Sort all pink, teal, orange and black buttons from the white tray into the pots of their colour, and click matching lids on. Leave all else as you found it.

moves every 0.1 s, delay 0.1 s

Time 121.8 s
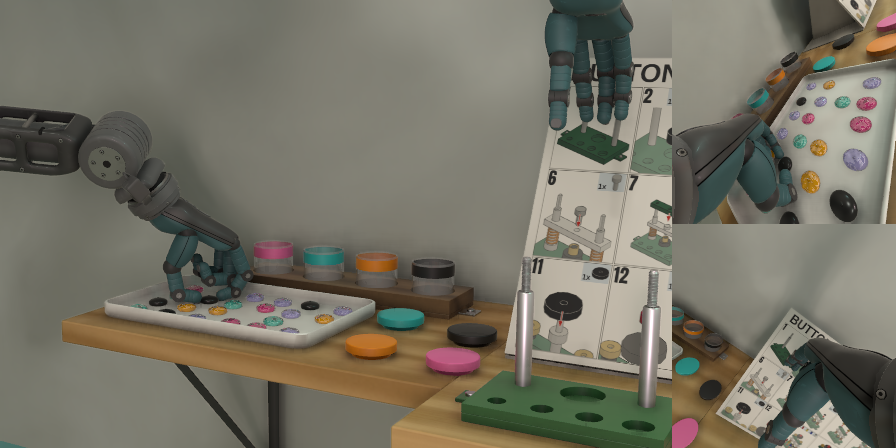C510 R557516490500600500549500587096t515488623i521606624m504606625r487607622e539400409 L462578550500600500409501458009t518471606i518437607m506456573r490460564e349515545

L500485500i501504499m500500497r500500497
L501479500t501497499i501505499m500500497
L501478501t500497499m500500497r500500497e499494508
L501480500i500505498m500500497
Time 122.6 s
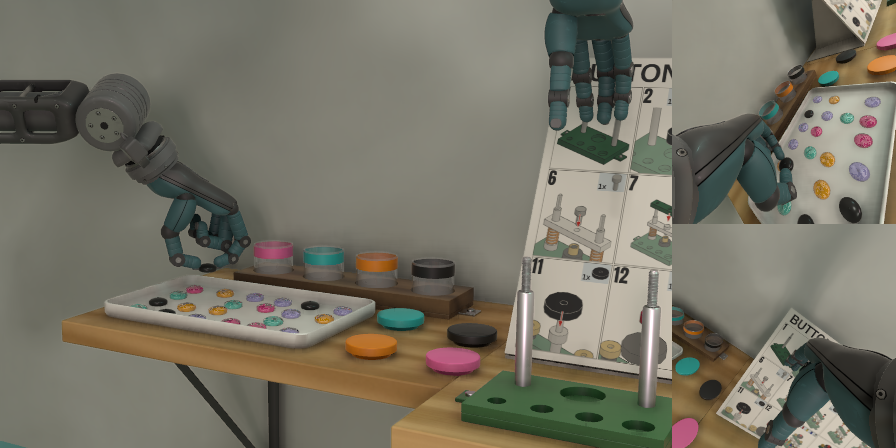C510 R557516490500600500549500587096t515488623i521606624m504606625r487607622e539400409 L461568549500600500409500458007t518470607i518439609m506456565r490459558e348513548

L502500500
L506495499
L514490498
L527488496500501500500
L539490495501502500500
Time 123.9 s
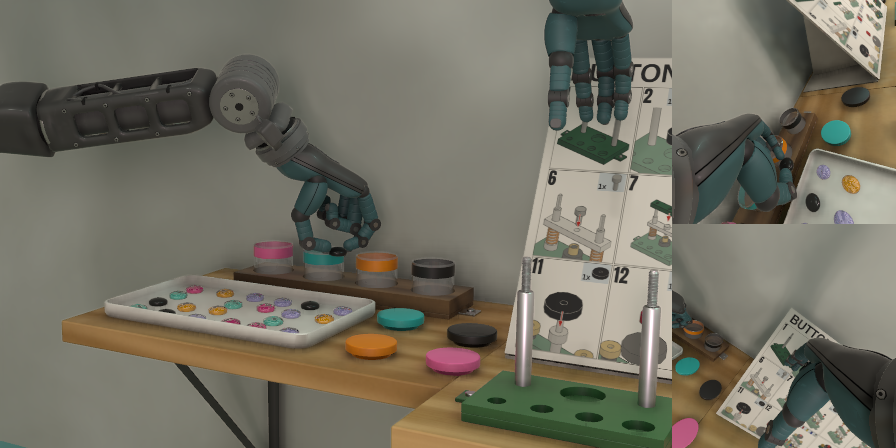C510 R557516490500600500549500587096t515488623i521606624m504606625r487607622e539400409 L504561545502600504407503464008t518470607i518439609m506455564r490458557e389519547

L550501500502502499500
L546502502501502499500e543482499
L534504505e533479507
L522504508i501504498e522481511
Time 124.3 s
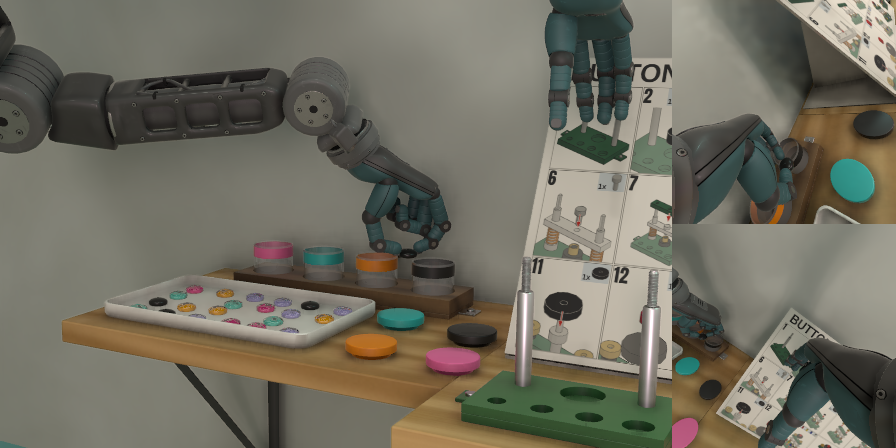C510 R557516489500600500549500587096t515488623i521606624m504606625r487607622e539400409 L524562544502600505406504468008t518470607i518439609m506455564r490458557e409514544

L510504506501500499500t500499499i500501499e510488509
Lt500501500i500499500e503493507
Lt500504500i500497500
Lt499506502i499495500
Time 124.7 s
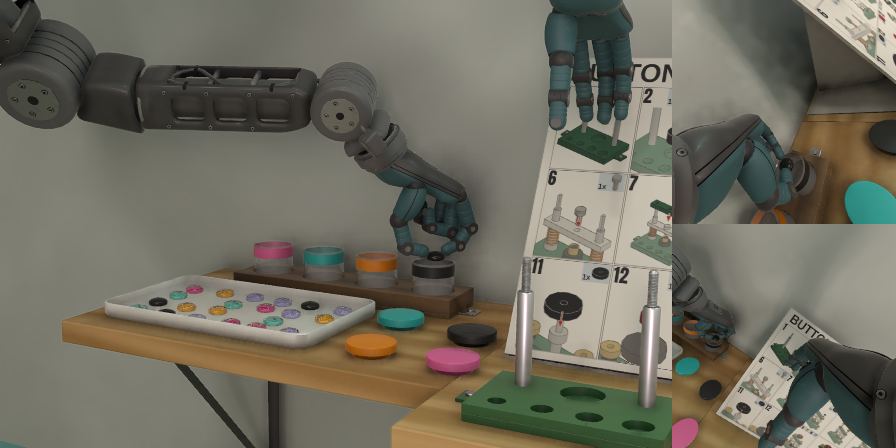C510 R557516490500600500549500587096t515488623i521606624m504606625r487607622e539400409 L530563547503600507405505468008t518470607i518438608m506455564r490458557e415508548

Lt499508500i499490500m500501504r500501504
Lt499505499i499492499m500500506r500501505
Lm500500506r500502506
Lm500500506r500501505
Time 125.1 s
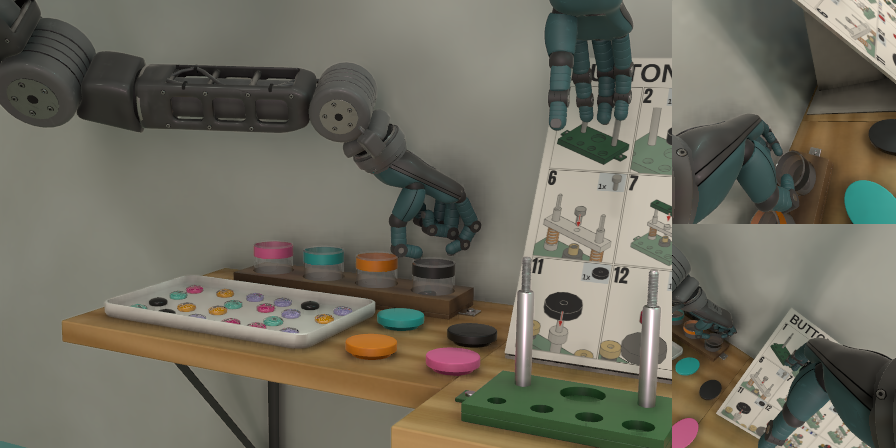C510 R557516490500600500549500587096t515488623i521606624m504606625r487607622e539400409 L530563547504600507405505468020t517478607i517429608m506456568r490459560e415508548

hold
Lr500500502
L493499497499502500500e494499508
L484497492499504500500m500500501e486500513
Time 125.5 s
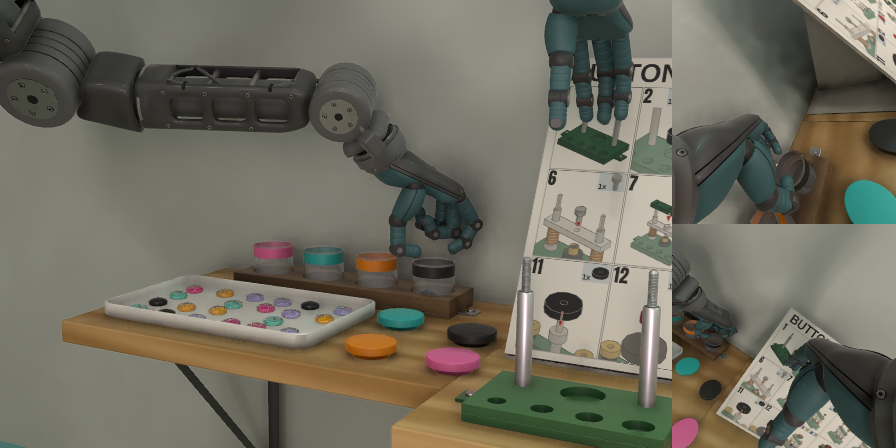C510 R557516490500600500549500587096t515488623i521606624m504606625r487607622e539400409 L530563547504600507405505468021t517478606i517428608m506456573r490460565e415508548

L470497487499507501500i500501500
L459499481499511501500
L450502478499515502500
L447502478498517502500
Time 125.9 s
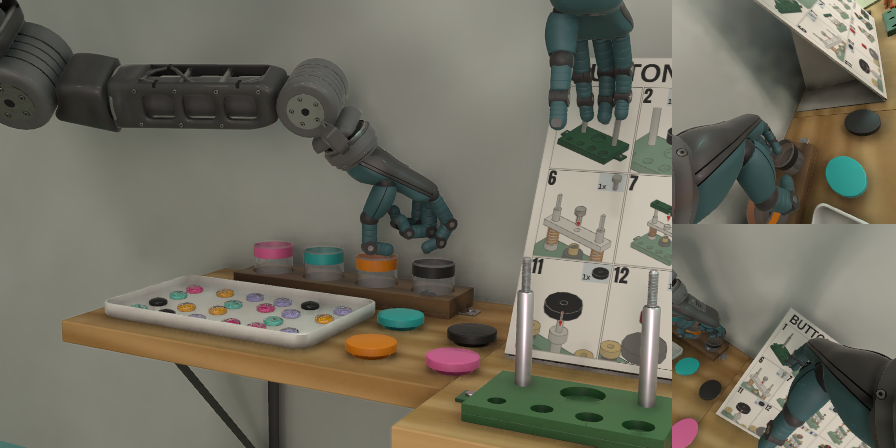C510 R557516490500600500549500587096t515488623i521606624m504606625r487607622e539400409 L519562541504600505403505477021t517478606i517429607m506456574r490460566e405510554

L447504478498518502500e455497519
L447506478498518502500
L449511480498517502500
L453516481498515502500
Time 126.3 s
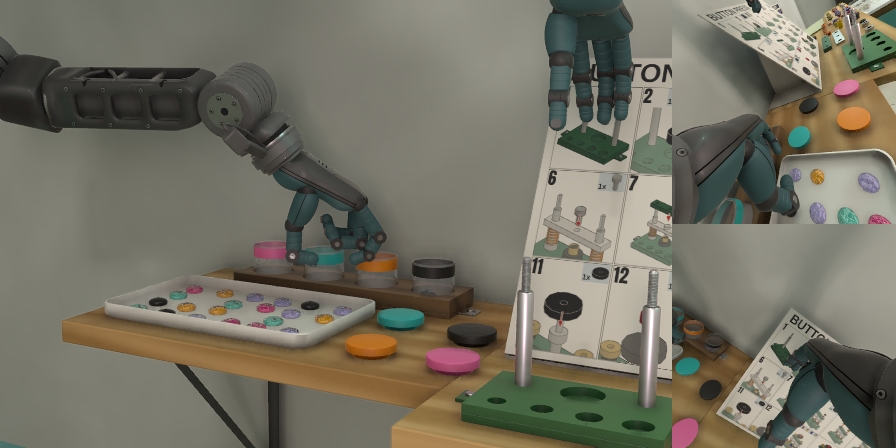C510 R557516490500600500549500587096t515488623i521606624m504606625r487607622e539400409 L497564532502600503400502502020t517478606i517429607m506456574r490460566e386510561

L467520486498511502500
L482521492499507501500
L494515497499504501500
hold
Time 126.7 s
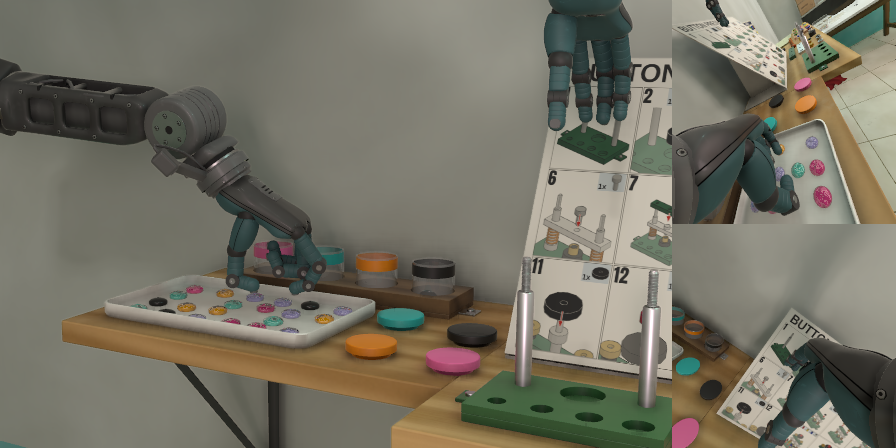C510 R557516490500600500549500587096t515488623i521606624m504606625r487607622e539400409 L483571526501600500402501518020t517478606i517429607m506456574r490460566e375509562

L501501501
hold
hold
hold
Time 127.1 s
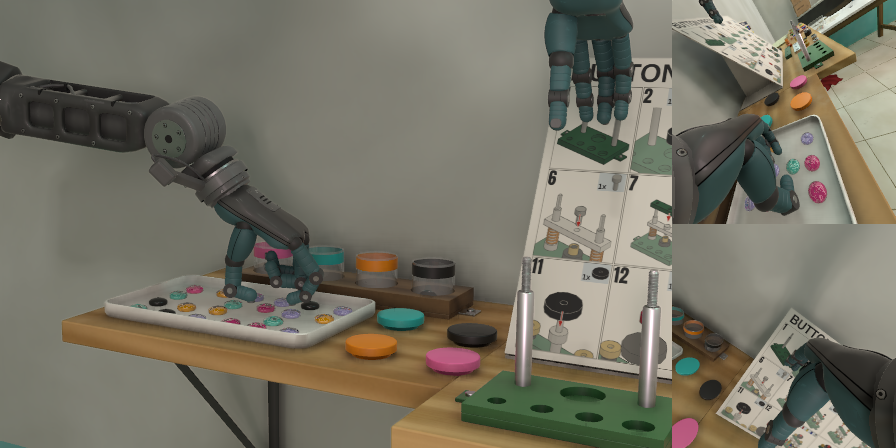C510 R557516490500600500549500587096t515488623i521606624m504606625r487607622e539400409 L482573526500600500402500520020t517478606i517429607m506456574r490460566e375509562

L502507498
L504513497
L503514497
L502510499t501495500i501505500
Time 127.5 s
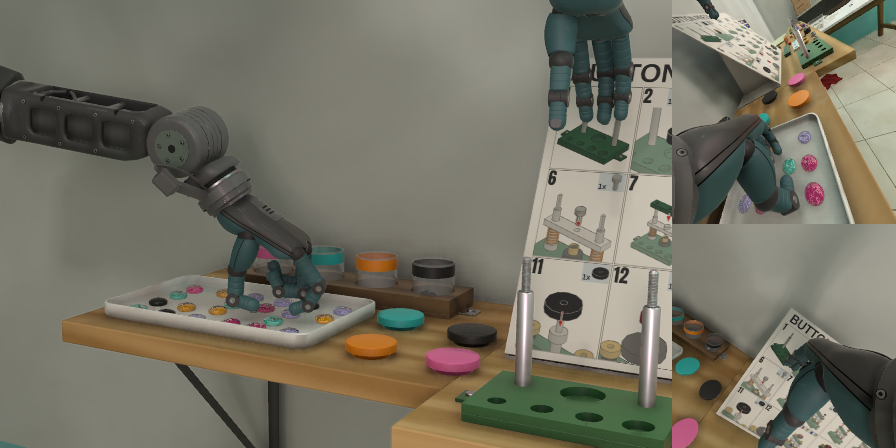C510 R557516490500600500549500587096t515488623i521606624m504606625r487607622e539400409 L483576525500600500402500520020t517478606i517429607m506456574r490460566e376510561

L500507500
Lt500496500i500505500
L500501500t500498500i500505500
Li500505500
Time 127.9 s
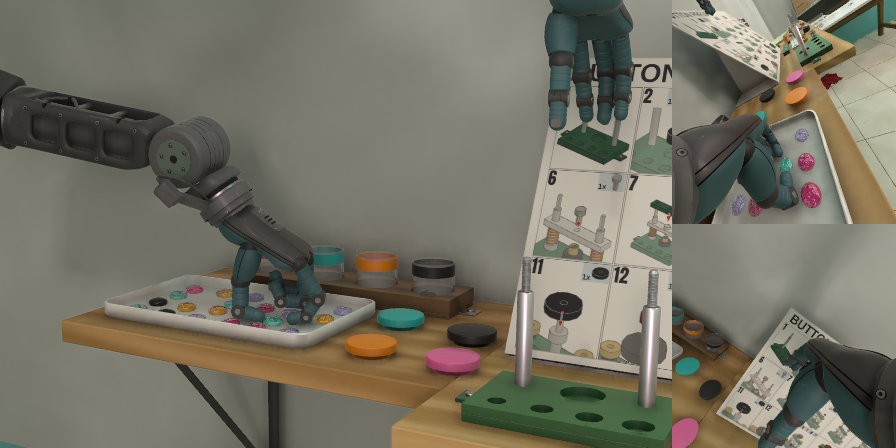C510 R557516490500600500549500587096t515488623i521606624m504606625r487607622e539400409 L484578525500600500402500520014t517474606i517433607m506456574r490460566e377511560

L499501500t500498500i500505500
L499501500t500497500i500505500
Lt500499500i500501500
Lt500498499i500502499m500500499r500500499
L499498500t501497498i501503498m500500497r500500497
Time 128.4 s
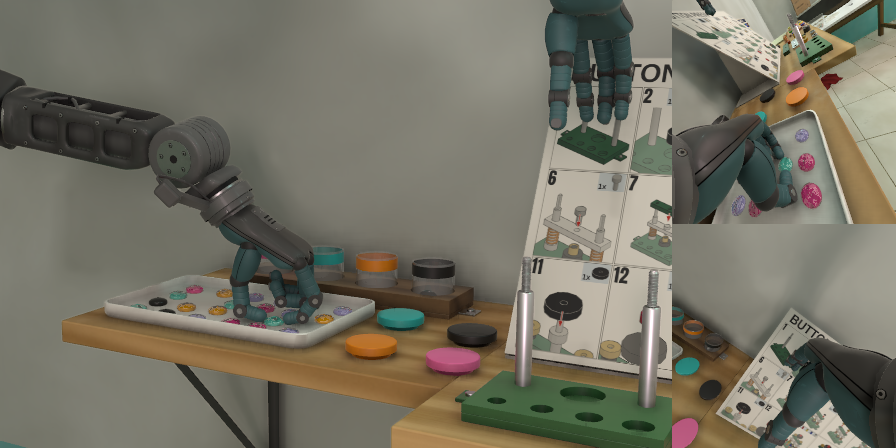C510 R557516490500600500549500587096t515488623i521606624m504606625r487607622e539400409 L484578525500600500402500520010t517472607i518438608m506456574r490460566e377511560

L499492500
L500484500t500497499i501505499m500500497r500500497
L501479500m500500497r500500497
L501478500m500500497e500493508
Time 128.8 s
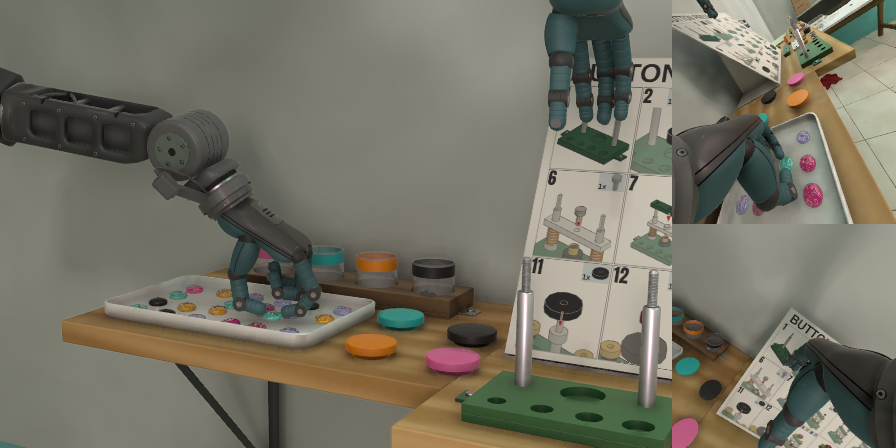C510 R557516490500600500549500587096t515488623i521606624m504606625r487607622e539400409 L483575525500600500402500520008t518470606i518438607m506456571r490460563e376510561

L500480500m500500497r500500497e500493508
L500488500
Lm500500497r500499498
hold
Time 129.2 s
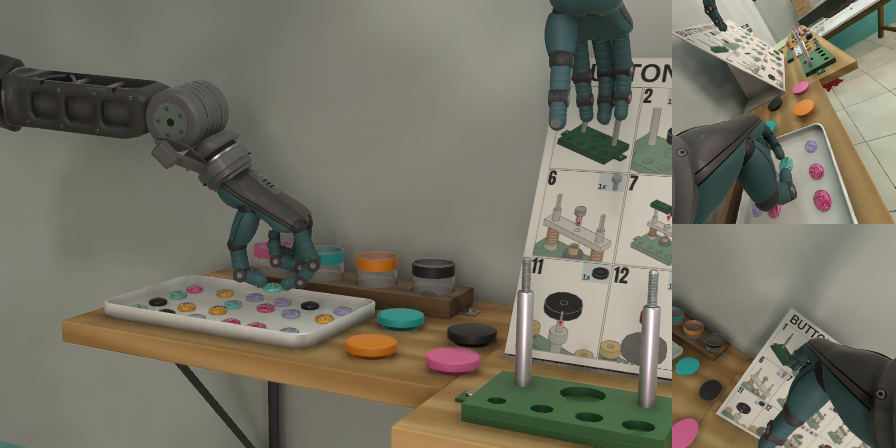C510 R557516490500600500549500587096t515488623i521606624m504606625r487607622e539400409 L483568525500600500402500520007t518470607i518438608m506456568r490460560e376508563

hold
L502493507m500499498r500499499
L505486515501499499500
L511484530
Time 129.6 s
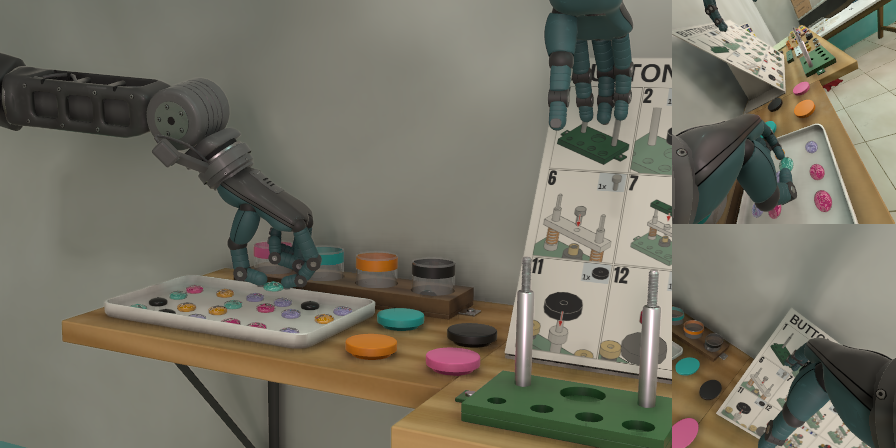C510 R557516490500600500549500587096t515488623i521606624m504606625r487607622e539400409 L484567526500600500402500520007t518469607i518438608m506456565r490459558e376507564

L514488542502499499500
L518492552502499499500
L518495554503498498500
L518498553
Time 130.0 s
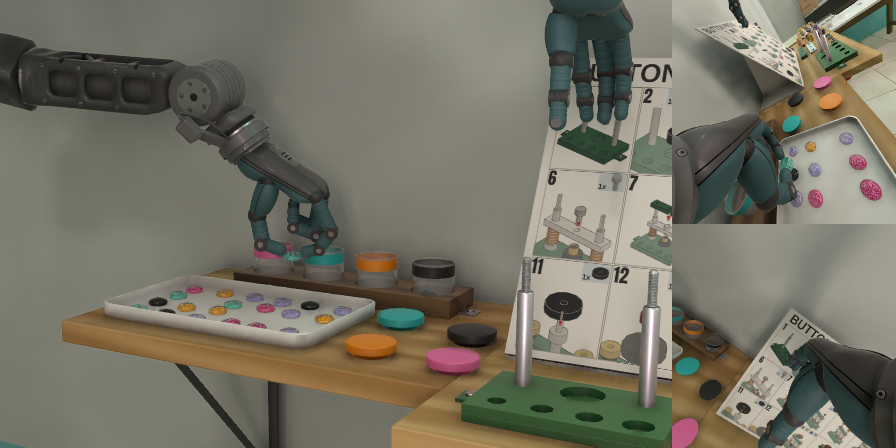C510 R557516490500600500549500587096t515488623i521606624m504606625r487607622e539400409 L489562542501600502402501518008t518469607i518438608m506455564r490458557e378502569

L517501550502499499500e513486510
L515504540502499499500e513489507
L510505527t500499499i501504498
L505505512i500501500
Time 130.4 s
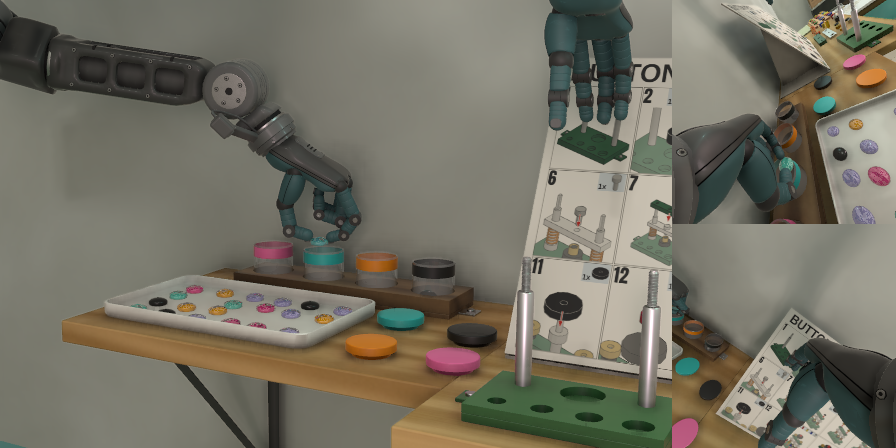C510 R557516490500600500549500587096t515488623i521606624m504606625r487607622e539400409 L496562562503600505401502516008t518469607i518438608m506455564r490458557e383497573

L502503505t500501500i500499500
Lt500504501i500497500
Lt499506501i499494500
Lt499507500i499491500m500501504r500501504
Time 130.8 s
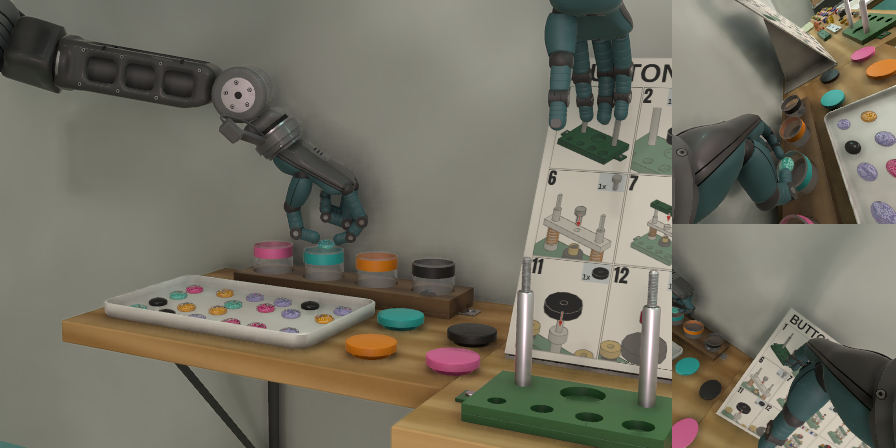C510 R557516490500600500549500587096t515488623i521606624m504606625r487607622e539400409 L498563566503600506401502516008t518470606i518438609m506455564r490458557e385496573

Li499493499m500500506r500501505
Lm500500506r500501506
Lm500500506r500501505
Lm500501504
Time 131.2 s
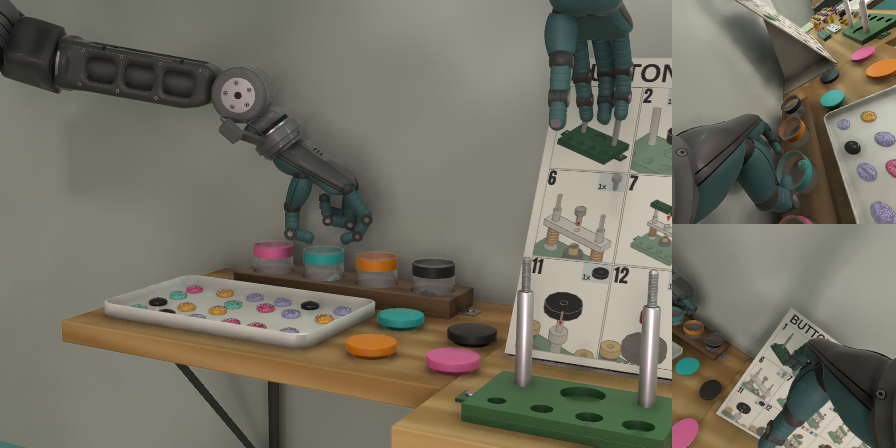C510 R557516490500600500549500587096t515488623i521606624m504606625r487607622e539400409 L498563565503600506401502516020t517477607i517429608m506455569r490459562e385496573

Lm500501503
hold
L498499498
L492498493500499500500
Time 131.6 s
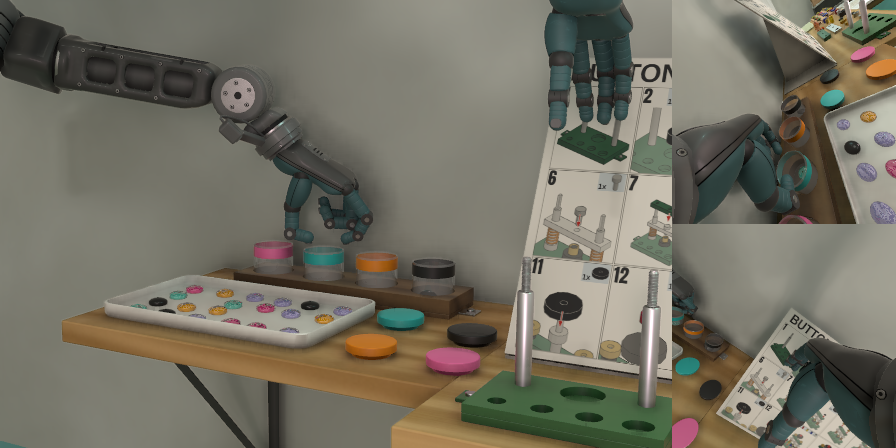C510 R557516490500600500549500587096t515488623i521606624m504606625r487607622e539400409 L498563565503600506401502516020t517478607i517428608m506456574r490460565e385496573

L483497487500498500500r500500501
L472498478499496501500
L464501472498494501500
L459504468497493501500
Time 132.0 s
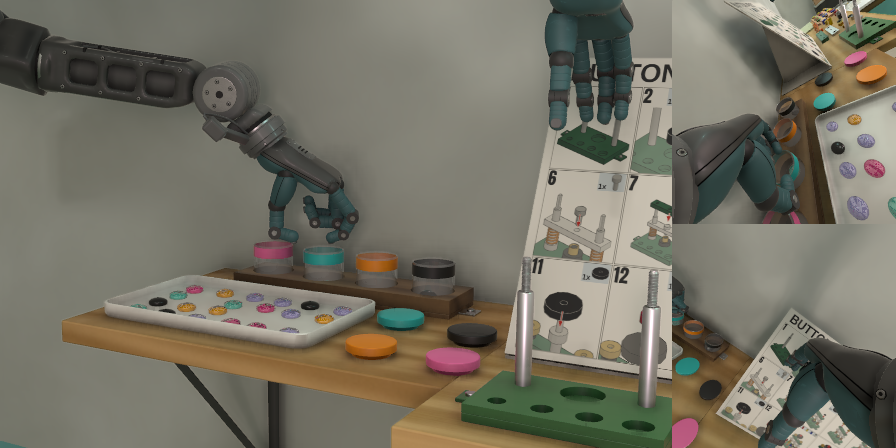C510 R557516490500600500549500587096t515488623i521606624m504606625r487607622e539400409 L491562560503600506401502513020t517478607i517428608m506457574r490460566e378498572

L458508468497493501500
L461514471497493502500
L468520476497494501500
L481522485498496501500
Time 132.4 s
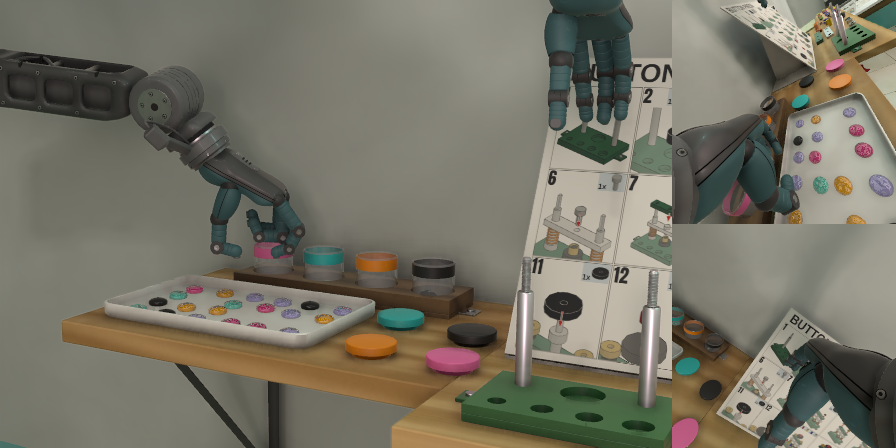C510 R557516490500600500549500587096t515488623i521606624m504606625r487607622e539400409 L476564549501600502400501504020t517478607i517428608m506457574r490460566e362502567

L491520494
L499511499500499500500
hold
hold
